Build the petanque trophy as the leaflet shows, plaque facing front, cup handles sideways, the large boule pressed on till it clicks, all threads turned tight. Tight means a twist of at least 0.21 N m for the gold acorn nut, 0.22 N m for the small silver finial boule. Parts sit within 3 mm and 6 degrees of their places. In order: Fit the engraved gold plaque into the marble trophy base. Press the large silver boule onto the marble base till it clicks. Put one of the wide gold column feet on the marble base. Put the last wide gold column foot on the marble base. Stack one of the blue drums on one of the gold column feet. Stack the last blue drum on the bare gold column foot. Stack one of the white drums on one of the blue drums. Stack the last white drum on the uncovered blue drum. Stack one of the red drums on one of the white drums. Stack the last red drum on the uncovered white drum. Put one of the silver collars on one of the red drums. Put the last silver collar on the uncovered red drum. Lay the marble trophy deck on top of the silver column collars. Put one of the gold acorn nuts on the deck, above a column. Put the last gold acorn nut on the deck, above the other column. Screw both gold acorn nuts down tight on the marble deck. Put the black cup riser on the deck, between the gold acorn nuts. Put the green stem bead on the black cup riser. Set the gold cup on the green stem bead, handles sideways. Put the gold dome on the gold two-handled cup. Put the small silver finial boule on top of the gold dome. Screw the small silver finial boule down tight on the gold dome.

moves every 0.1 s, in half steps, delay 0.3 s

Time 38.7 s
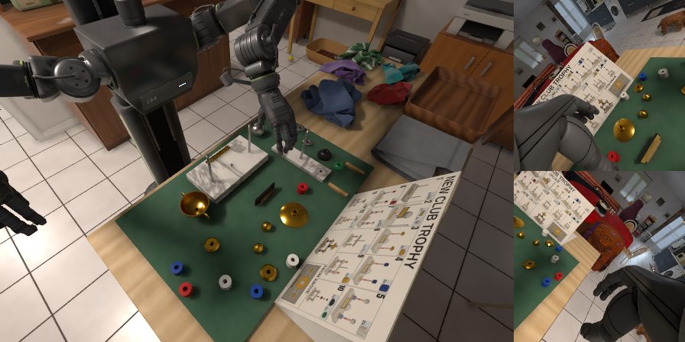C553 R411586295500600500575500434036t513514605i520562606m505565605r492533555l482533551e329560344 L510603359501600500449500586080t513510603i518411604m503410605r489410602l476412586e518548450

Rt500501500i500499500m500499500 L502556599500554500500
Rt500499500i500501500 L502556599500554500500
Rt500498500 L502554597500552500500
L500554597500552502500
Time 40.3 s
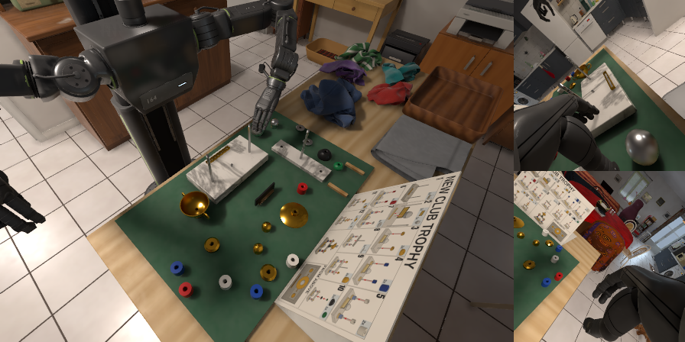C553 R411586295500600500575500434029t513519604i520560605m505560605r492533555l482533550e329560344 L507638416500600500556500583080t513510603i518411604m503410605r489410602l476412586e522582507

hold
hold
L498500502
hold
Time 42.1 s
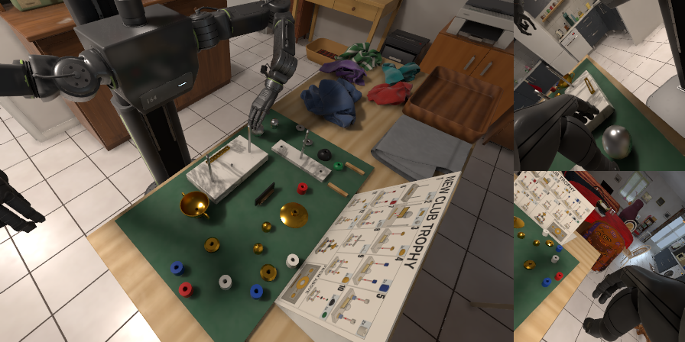C553 R411586296500600501575500434029t513519604i520560605m505560605r492533555l482533550e329560345 L505642423500600500566500575080t513510603i518411604m503410605r489410602l476412586e519585511

R566576493538512470500e526598440
R600586504546508467500e548610424
R636590521550504469500
R674586544551498473500
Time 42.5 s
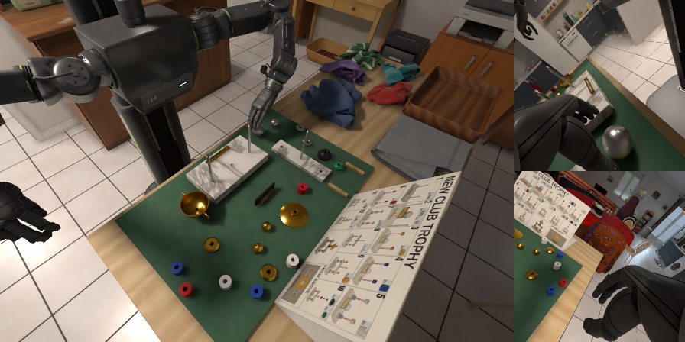C553 R415592294512599512571500430029t513519604i520560605m505560605r492533555l482533550e329568341 L505642423500600500566500575080t513510603i518411604m503410605r489410602l476412586e519585511

R709576575548492481500e646604404
R732562608543486490500e669562411 Le499494496
R744544641532480499500e695514422
R740528668518476510500e718478439
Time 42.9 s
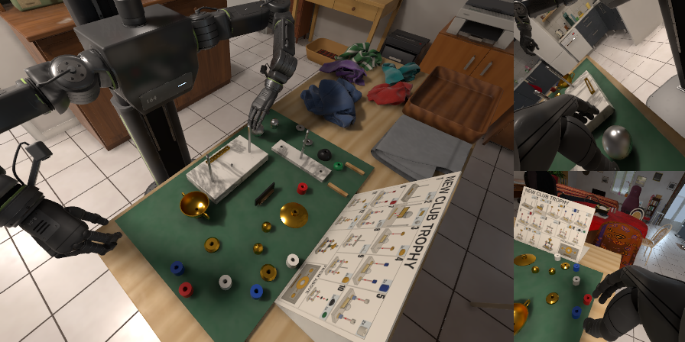C553 R437606298527589537570508429029t513519604i520560605m505560605r492533555l482533550e339585328 L504642423500600500566500575080t513510603i518411604m503410605r489410602l476412586e519585511

R722518684503476518500e725442462 Le500494498
R695516688487480522500e721410489
R661518677471484524500e708388517
R627520652457490524500e690372544
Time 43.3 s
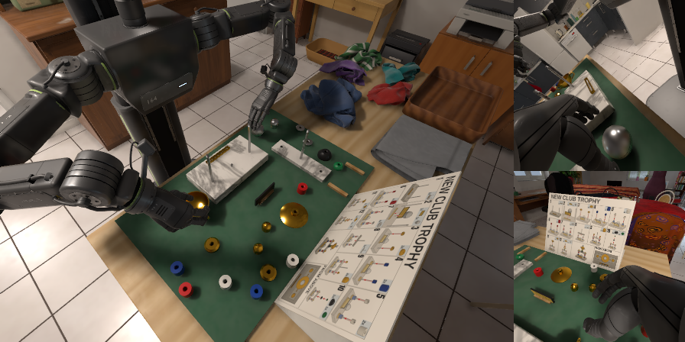C553 R474614319522580555577520440029t513519604i520560605m505560605r492533555l482533550e368593315 L505642423500600500566500575080t513510603i518411604m503410605r489410602l476412586e519585511

R598520619447496522500e667362567
R574516582442502518500e639362583
R553512549441506512500e612372591
R539504521445508508500e586390591
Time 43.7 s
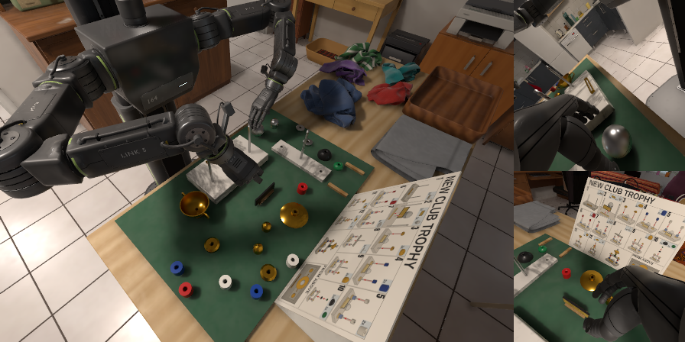C553 R499617346506589545579523444029t513519604i520560605m505560605r492533555l482533550e401578315 L505642423500600500566500575080t513510603i518411604m503410605r489410602l476412586e519584511

R527498502450508503500e564410584
R519494493460508500500e546432570
R511492490469506498500e531454550
R505494493e518474530
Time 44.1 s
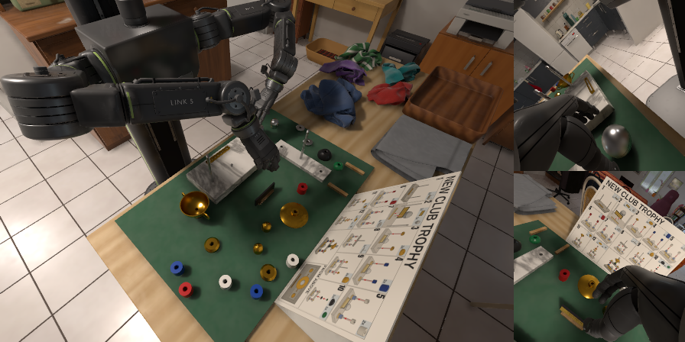C553 R508619353499599517577511437029t513519604i520560605m505560605r492533555l482533550e420558328 L505642423500600500566500575080t513510603i518411604m503410605r489410602l476412586e519584511

hold
hold
hold
hold
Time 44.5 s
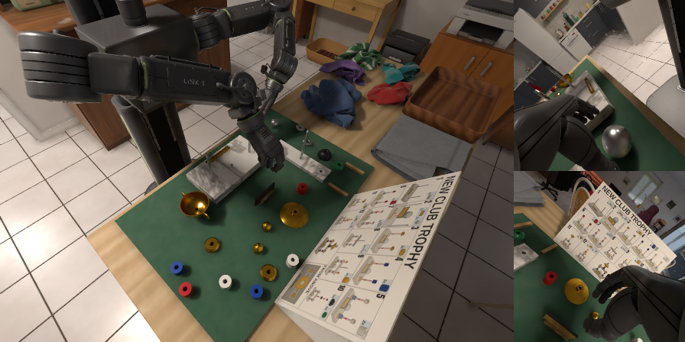C553 R510619351500600501575501434029t513519604i520560605m505560605r492533555l482533550e426549337 L505642423500600500566500575080t513510603i518411604m503410605r489410602l476412586e519584511

R498498500
hold
R498514500
R496536499
R496566499
R496590499e523562480
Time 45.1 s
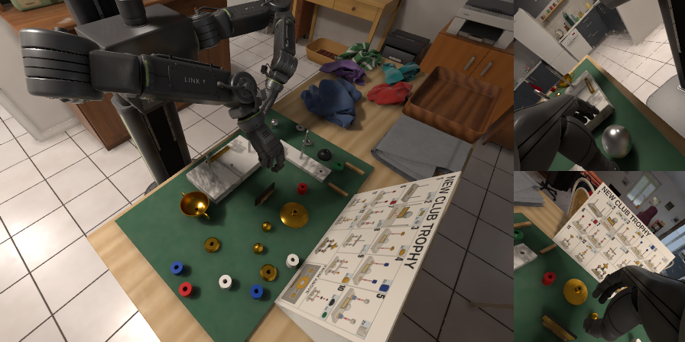C553 R510619351500600500575500434029t513519604i520560605m505560605r492533555l482533550e426549338 L505642423500600500566500575080t513510603i518411604m503410605r489410602l476412586e519584511

R496604499e527574480
R496610499500500500500e527584478
R496600499e521582479
R496582501e518574483
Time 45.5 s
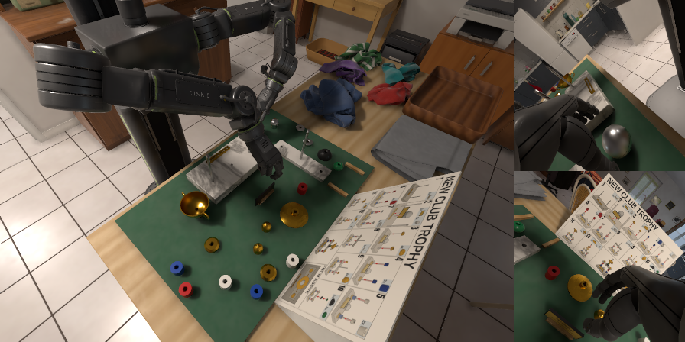C553 R510629351500600500575500434029t513519604i520560605m505560605r492533555l482533550e428553337 L505642423500600500566500575080t513510603i518411604m503410605r489410602l476412586e519584511

R496556501
hold
hold
hold
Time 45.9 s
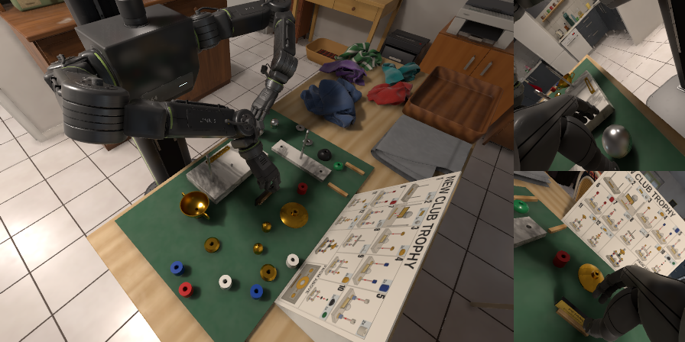C553 R510644351499600500575500434029t513519604i520560605m505560605r492533555l482533550e432565333 L505642423500600500566500575080t513510603i518411604m503410605r489410602l476412586e519584511

hold
hold
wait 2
R498498498
hold
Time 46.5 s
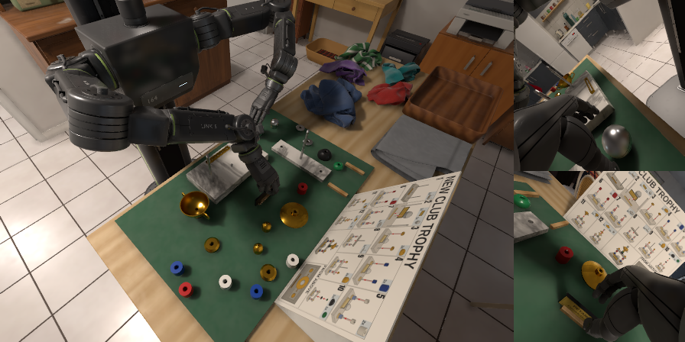C553 R510647351500600500575500434029t513519604i520560605m505560605r492533555l482533550e433569333 L505642423500600500566500575080t513510603i518411604m503410605r489410602l476412586e519584511

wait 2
R495514497t500503501i500496500m500496500
R493530497t500504501i500495500m500495500
R493542497t500505500i500495500m500495500
R495542497t500506500i500494500m500495500
R496534499t500505500i500494500m500495500
R498524498t500505500i500494500m500495500
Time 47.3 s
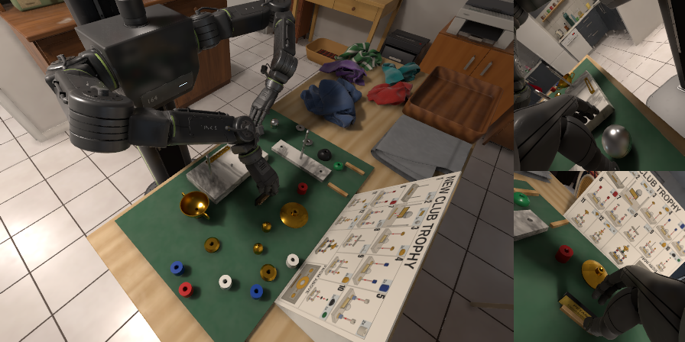C553 R510648350500600500575500434024t513521605i520557606m505557605r492533555l482533550e433570332 L505642423500600500566500575080t513510603i518411604m503410605r489410602l476412586e519584511

Rt500505500i500494500m500495500
Rt500505500i500494500m500495500
Rt500505500i500494500m500494500
Rt500506500i500495500m500494500
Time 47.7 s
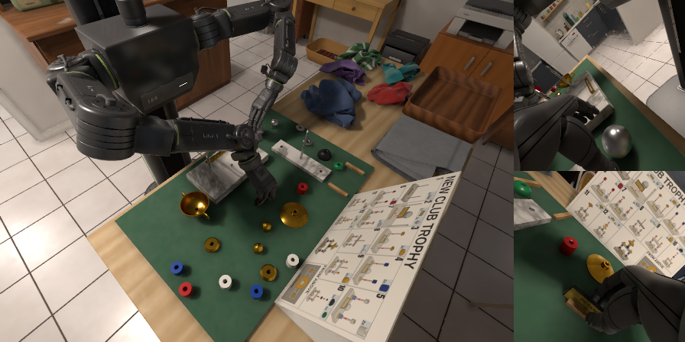C553 R509654350500600500575500434011t513527605i520550606m505551605r492533555l482533550e433574332 L505642423500600500566500575080t513510603i518411604m503410605r489410602l476412586e519584511

Rt500504499i499497499m500499499
Rt500509497i499496498m500498498r500501499l500500499
Rt501513495i498494497m499497497r500500497l500500498
Rt501512495m499496497
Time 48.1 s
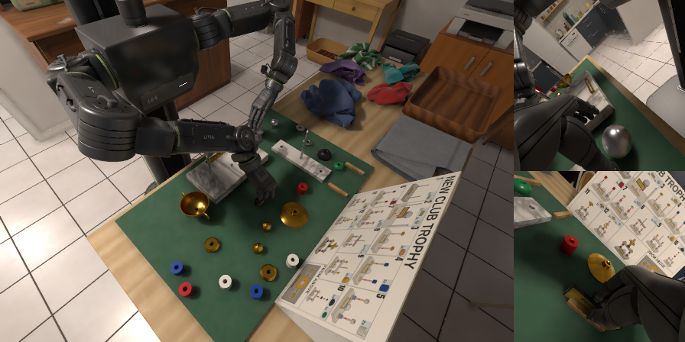C553 R509655350500600500575500434002t513530606i520545606m506545606r492533555l482533550e434574332 L505642423500600500566500575080t513510603i518411604m503410605r489410602l476412586e519584511

Ri498492497m499494497r500500498l501500498
R496498501r500500498l501501498
R496496501t501512496m500494498r500500498
R496480501
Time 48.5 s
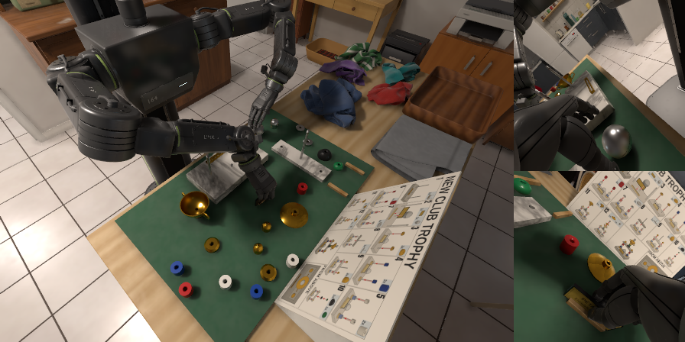C553 R509655350500600500575500434001t513532605i520545606m505546605r492534553l482533548e434574332 L505642423500600500566500575080t513510603i518411604m503410605r489410602l476412586e519584511

R492464503r500500498l500500498e492476499
R478450515e486464498
R460444530500498500500e479454497
R436446549t502512496r500501498l500501499e475450497
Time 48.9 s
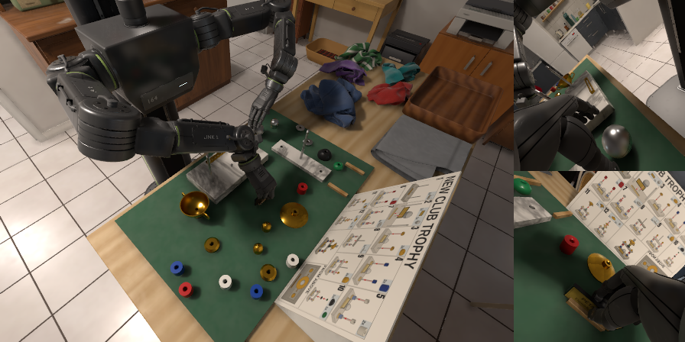C553 R509654350500600500575500434001t513532604i520545606m505545605r492534551l483533546e433574332 L505642423500600500566500575080t513510603i518411604m503410605r489410602l476412586e519584511

R419450566
R404458580498500502500
R398468589e492446517
R394478592495500505500r500501499l500501499e509440535
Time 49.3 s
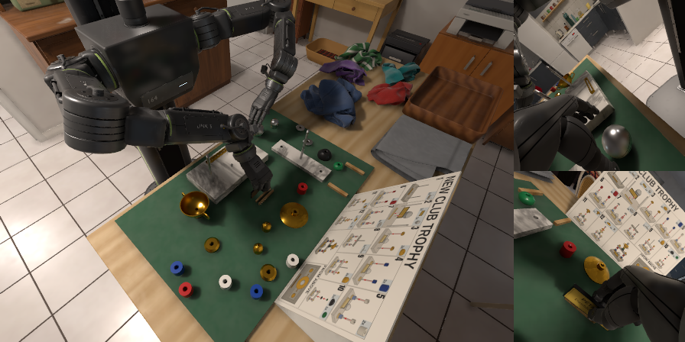C553 R505647354500600500575500434001t512532605i520544606m505545605r492534549l482534544e431568331 L505642423500600500566500575080t513510603i518411604m503410605r489410602l476412586e519584511

R394486594495500507500e521442548
R394494594495500507500e532436566
R400502591495500507500e543430587
R414510577495500507500e545444587
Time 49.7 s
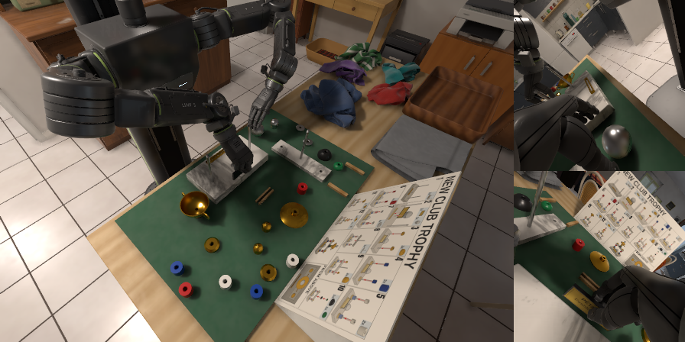C553 R490641366500600499575499434001t513532605i520544606m505545605r492535548l482535544e429560333 L505642423500600500566500575080t513510603i518411604m503410605r489410602l476412586e519584511

R432516558e539460577
R457514536e528478553
Re514490530
hold
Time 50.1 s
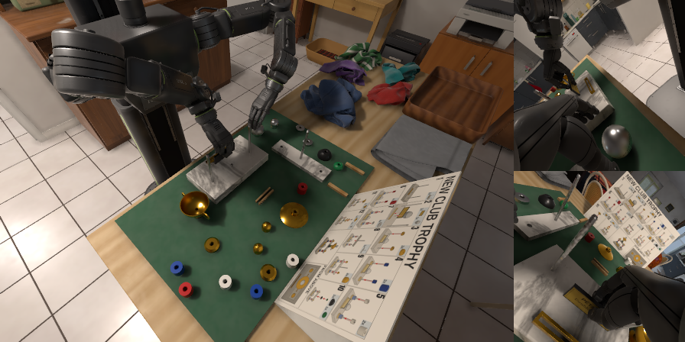C553 R475641380497600496575499434001t513532605i520544606m505545605r492535547l482535543e434550344 L505642423500600500566500575080t513510603i518411604m503410605r489410602l476412586e519584511

hold
hold
R496498501
R496498501500502500500
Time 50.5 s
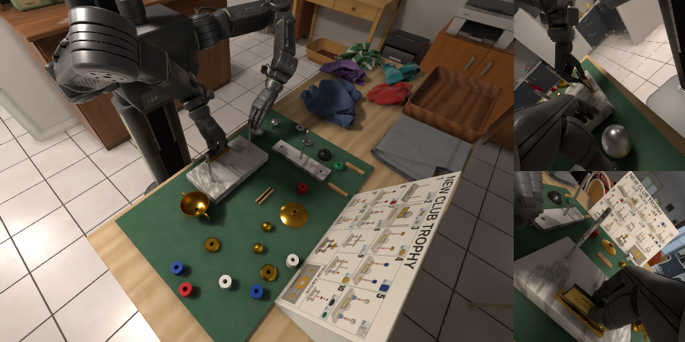C553 R470643385496600495575500434001t513532605i520544606m505545605r492535547l482535543e437547351 L505642423500600500566500575080t513510603i518411604m503410605r489410602l476412586e519584511

R496500501498504498500
R496502501495506497500
R498506500495506497500
R498510500
R498510502498502498500
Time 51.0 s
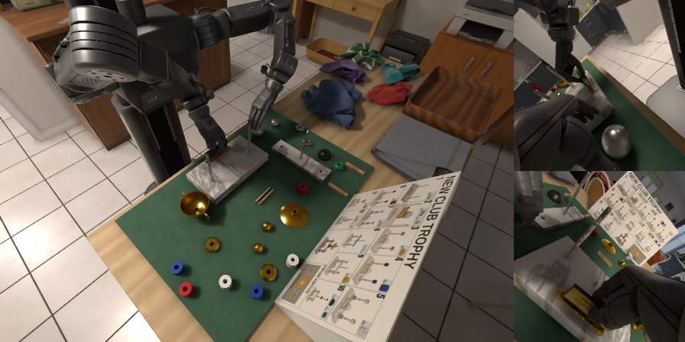C553 R470643385496600495575499433001t513532605i520544606m505545605r492535547l482535543e437547351 L505642423500600500566500575080t513510603i518411604m503410605r489410602l476412586e519584511

R500508502500502498500e509520493
R500506502503500493500e503522481
R498506498509500491500e494522473
R493510497511500490500
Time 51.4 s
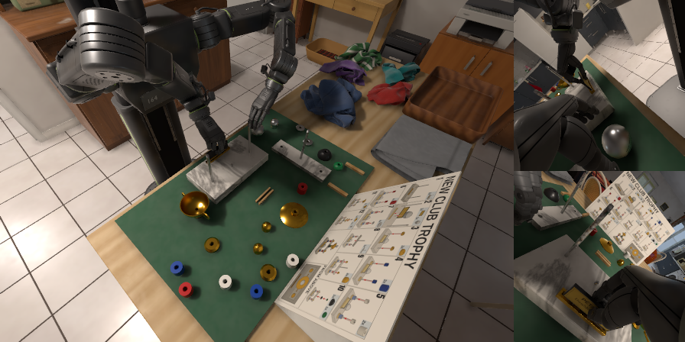C553 R470644385497600493573497432001t513532605i520544606m505545605r492535547l482535543e439548353 L505642423500600500566500575080t513510603i518411604m503410605r489410602l476412586e519584511

R493510497
R496508499
hold
R498502500
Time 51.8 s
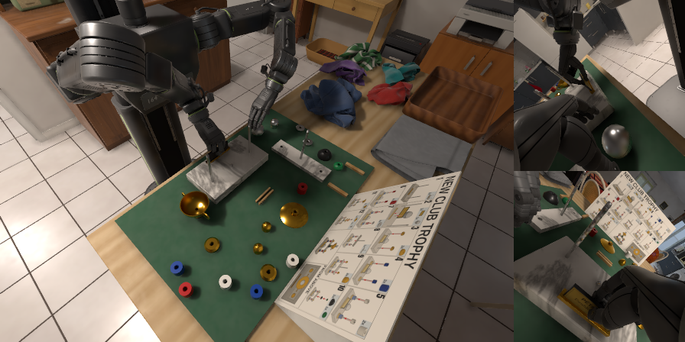C553 R470645385501600497573497431001t513532605i520544606m505545605r492535547l482535543e439551349 L505642423500600500566500575080t513510603i518411604m503410605r489410602l476412586e519584511

hold
hold
hold
hold
Lr500504501
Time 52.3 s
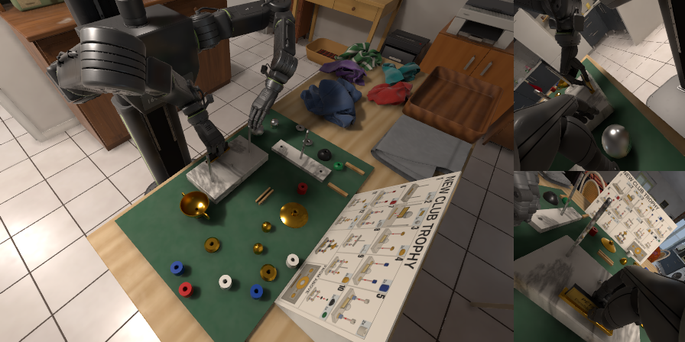C553 R470646385502600498573497431000t513532605i520544606m505545605r492535547l482535543e439552348 L505642423500600500566500575080t513510603i518411604m503410605r489410602l476412586e519584511

Li501500500m501500500r500524499l501513505
Li502500500r501550481l504539502
Lm502500500r502549459l506553481
Lr502528457l505539461
Ll502516466
Lr500500490l500499483
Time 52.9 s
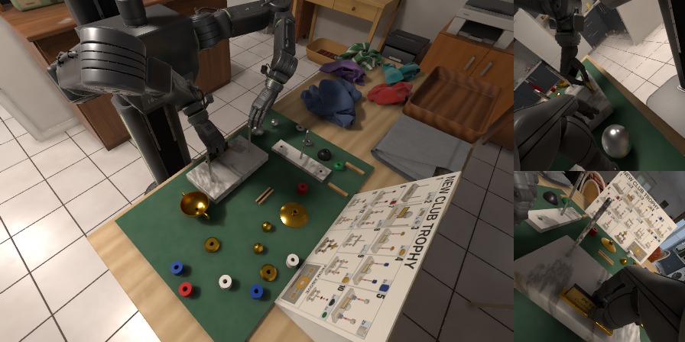C553 R470646385502600498573497431000t513532605i520544606m505545605r492535547l482535543e439552348 L505642423500600500566500575080t513510603i519411604m504410605r489439599l478429591e519584511

Ll500498495
Rt501508498i499495499m500497499r500501500 L496500499t500496501i500507501m500504500l500499497
Rt500501500i500499500m500499500r500501500 L495504497t500495501i500508501m500505500
Rt500499500i500501500m500501500r500499500 L493508495i500507501m500505500
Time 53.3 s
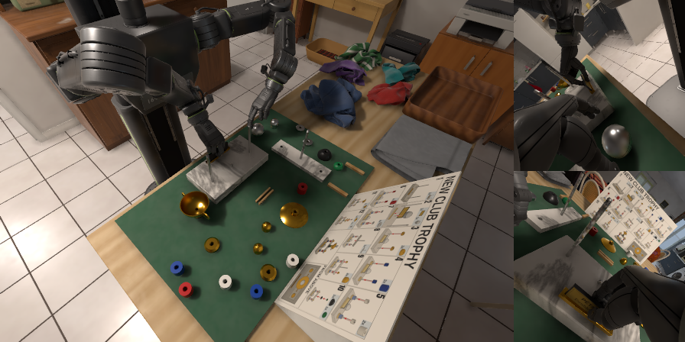C553 R470646385502600498573497431000t513532605i520544606m505545605r492535547l482535543e439552348 L505642423500600500566500575080t513511603i520411604m505410605r491466557l482468553e519584511

Rt500499500i500502500m500502500r500499500 L493510493t500494500i500505500m500505500
Rt500499500i500506501m500503500 L493514491t500494500i500505500m500505500
R496500501t500498500i500505500m500503500 L493522493t500494500m500505500
Rt500493499i501510499m500507499r500500502l500499502 L493532493t500494500i500504500m500505500
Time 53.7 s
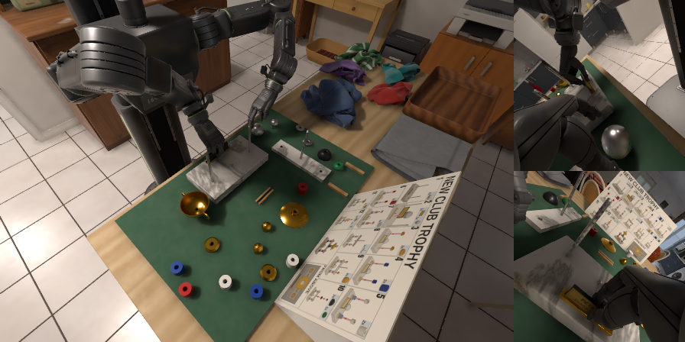C553 R470646385502600498573497431002t512530605i520544606m505546606r492536547l482535543e439552348 L504643423500600500566500575076t513506604i520419605m505415605r491466556l482467550e519584511

Rt500489499i500515499m500512500r500499503l500498503 L495542495t500494500i500505500m500505500
Rt500485499i500518498m500516500l500498505 L495544497t500494500m500505500
Rt500483500i500519499m500517500r500499505l500500503 L495536497t500494500i500504500m500505500
Rt500483500i500517500m500516500l500500503 L496524499t500495500i500505500m500505500
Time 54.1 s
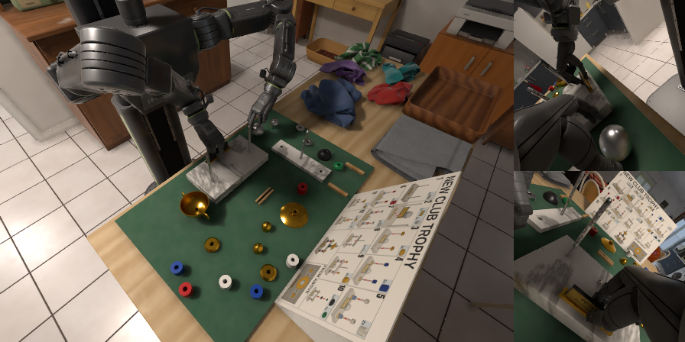C553 R470646385502600498573497431009t512527605i519548607m505550605r492535548l482535543e439552348 L504646421500600500566500575063t513499604i520424605m505421605r491466556l482467550e521585509

Rt500490500 Lt500495500m500505500
Rr499500502l501499502 Lt499500500i500505500m500505500
Li501500500m500505500
Rr500500501 Lm500505500
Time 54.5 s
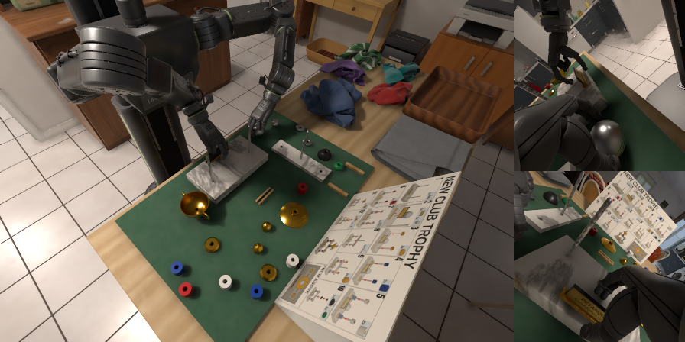C553 R470646385502600498573497431050t512508605i520571605m506570605r492533553l482534548e439552348 L504652421500600500566500575050t513492604i519430605m505428605r491466556l482467550e522586507

Lt500495500i500502500m500502500
Lt502475496i499512498m500510497r500500498l501500498
Lt504458487i498521496m499519494
Lt505452480i498525493m499524491r500500497l501500498
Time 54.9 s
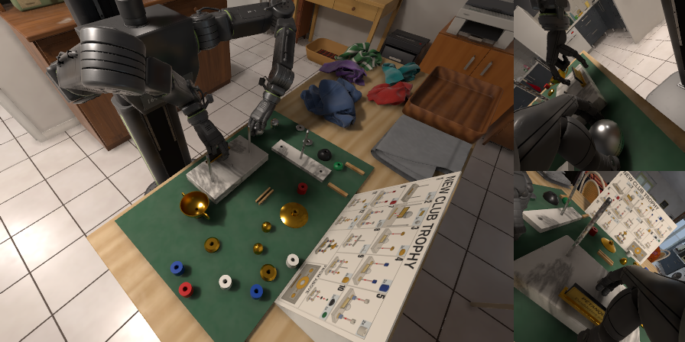C553 R470646385502600498573497431059t512503604i520576606m506575605r491533555l482533550e439552348 L503653421500600500566500575048t512493604i520431605m505433605r491466556l482467550e522586507

Ll501500498
Lt505452479i497527492m500526490r500500498
Lr500500498l500500498
Lr500500498l500500498
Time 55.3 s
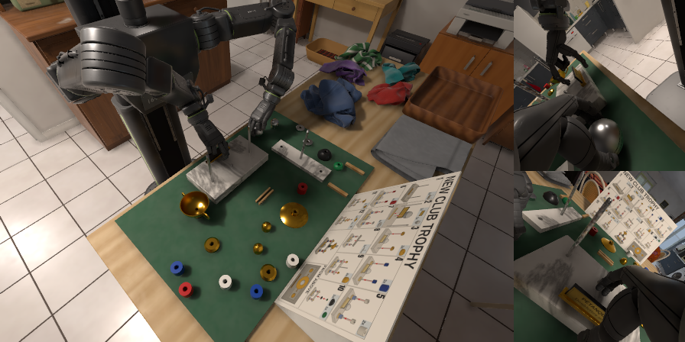C553 R470646385502600498573497431060t512503604i520576606m506575605r492533555l482533550e439552348 L504653421500600500566500575043t513489604i521433605m505433605r491467554l482467548e522586507

hold
Lr500500498l500500498
L496496499
hold
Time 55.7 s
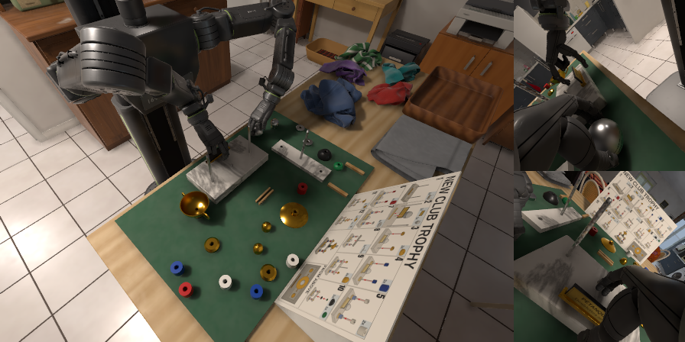C553 R470646385502600498573497431060t512503604i520576606m506575605r492533555l482533550e439552348 L503653421500600500566500575043t512489605i521434605m506433605r492467551l482467546e522586507

Lr500499499l500499499
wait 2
R498474500e487472506
R498450500e470440518 Lt506452478r500499499l500499499
R500436498e458428518
R503440492e455440508
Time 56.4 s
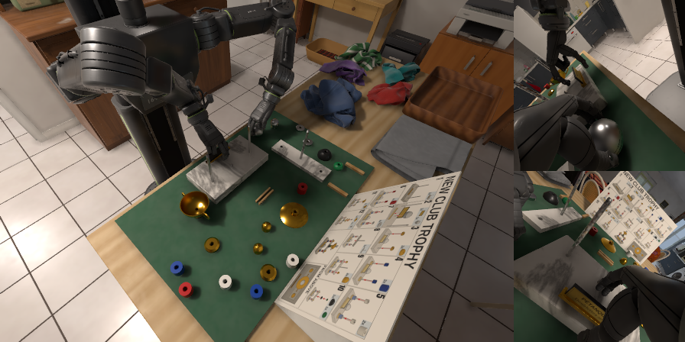C553 R470646385502600498573497431060t512503604i520576606m506575605r492533555l482533550e439552348 L503653421500600500566500575043t512489605i521434605m506433605r492466548l482466544e522586507

R514456472e456464488
R531474449e458494460 L498494498r500499499
R549488420 L493476495502500500500
R560498397500498500500 L484452488
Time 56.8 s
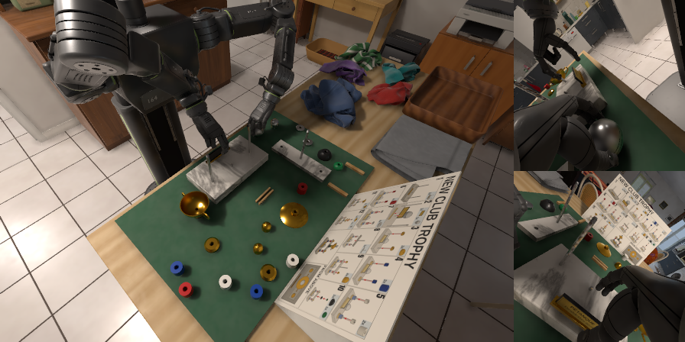C553 R470638384502600498573497431060t512503604i520576606m506575605r492533555l482533550e434544351 L503653421500600500566500575042t512489604i521434605m506433605r492465548l481465543e522586507

R566502382500498500500 L464428475
R567504373 L445414457
R566504367e456548434 L428412437e527452434
R563504364500498500500e455570424 L422416422e533442406
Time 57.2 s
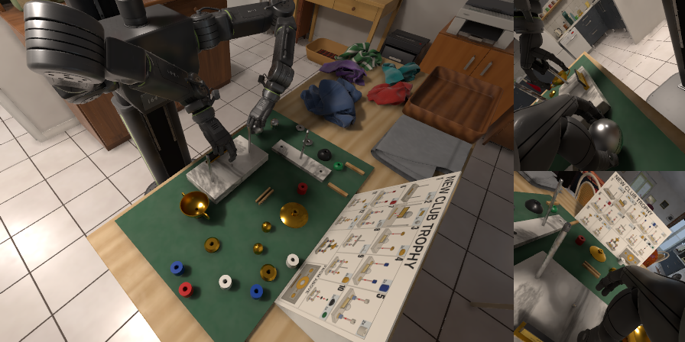C553 R478636373501600498573498432060t512503604i520576606m506575605r492533555l482533550e427543343 L502649420500600500566500575042t512489604i521434605m506433605r492464547l481465543e522585506

R559506360e457580425 L420430404e533436380
R557508359e460580435 L424446390e528438359
R550510357e469574450 L432470378e520448344
R548510358500500498500 L445492370e512464341
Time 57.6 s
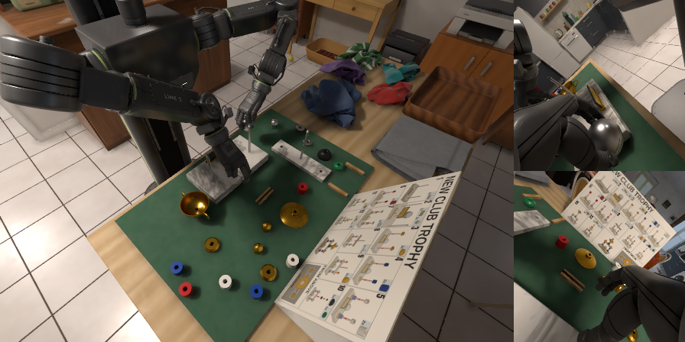C553 R489636353500600499574499432060t512503604i520576606m506575605r492533555l482533550e421550333 L493636410500600501566499575042t512489604i521434605m506433605r492464547l481465543e525579498

R544510358 L463518370e502486344
R540512357500498498500 L478538376
R538516357e501560482 L494550398
R536522357e508568485 L501550425
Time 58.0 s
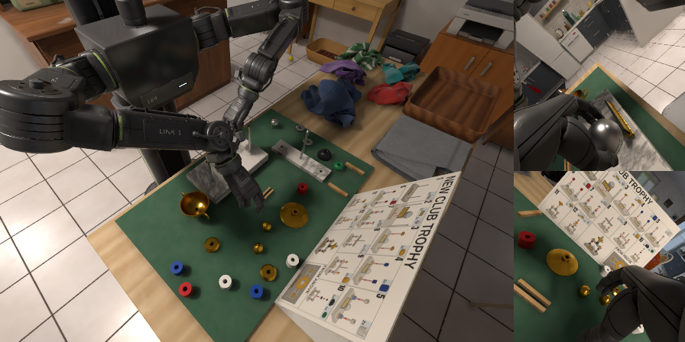C553 R498638331500600500574500433060t512503604i520576606m506575605r492533555l482533550e415561325 L483631391500600502566499575042t512489604i521434605m506433605r492464547l481465543e530570475

R535534366 L504538455
R533546376500500500500
R533554404
R529552431
